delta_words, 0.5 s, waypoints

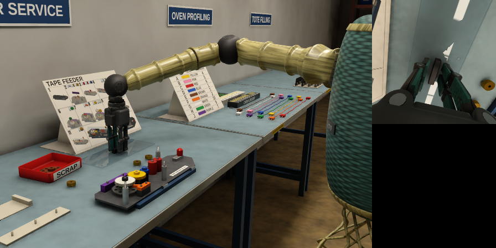R -249 462 1408, 1 100 0, 87 0 -49, 30. Base. Camera 488, 0 25 97, 100 -2 0

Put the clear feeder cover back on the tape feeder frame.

R near 1 tipaway 0 close 22 B500500500
